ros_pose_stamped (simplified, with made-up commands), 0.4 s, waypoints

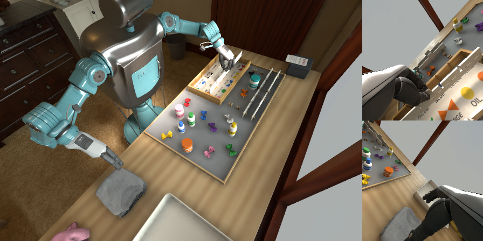R 418 -458 211, 0 0 -100, 99 17 0, 96, tips 15 -12 123, 21 106 124, 4 106 125. L 489 310 110, 5 6 -100, -100 0 -5, 0, tips 15 -40 124, 21 -55 125, 4 -55 125. Base. Camera 807 -487 763, -39 44 -81, 81 59 -7
right_pose: {position: {x: 0.4176, y: -0.4577, z: 0.2115}, orientation: {x: 0.644, y: 0.765, z: 0.001, w: 0.001}}
right_gripper: {position: 0.0960}
right_thumb: {thumb_x: 0.0150, thumb_y: -0.0120, thumb_z: 0.1231}
right_index: {index_x: 0.0212, index_y: 0.1056, index_z: 0.1242}
right_middle: {middle_x: 0.0041, middle_y: 0.1063, middle_z: 0.1253}
left_pose: {position: {x: 0.4889, y: 0.3102, z: 0.1099}, orientation: {x: -0.708, y: 0.705, z: 0.004, w: 0.039}}
left_gripper: {position: 0.0000}
left_thumb: {thumb_x: 0.0154, thumb_y: -0.0405, thumb_z: 0.1240}
left_index: {index_x: 0.0211, index_y: -0.0547, index_z: 0.1250}
left_middle: {middle_x: 0.0044, middle_y: -0.0555, middle_z: 0.1249}
base: {forward: 0.0000, left: 0.0000, turn_left: 0.000}

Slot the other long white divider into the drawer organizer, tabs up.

right_pose: {position: {x: 0.4174, y: -0.4577, z: 0.2116}, orientation: {x: 0.644, y: 0.765, z: 0.001, w: 0.002}}
left_pose: {position: {x: 0.4880, y: 0.3079, z: 0.1087}, orientation: {x: -0.708, y: 0.705, z: 0.003, w: 0.040}}
left_gripper: {position: 0.0006}
left_thumb: {thumb_x: 0.0184, thumb_y: -0.0595, thumb_z: 0.1160}
left_index: {index_x: 0.0201, index_y: -0.0422, index_z: 0.1196}
left_middle: {middle_x: 0.0042, middle_y: -0.0488, middle_z: 0.1213}
base: {forward: 0.0000, left: 0.0001, turn_left: 0.000}
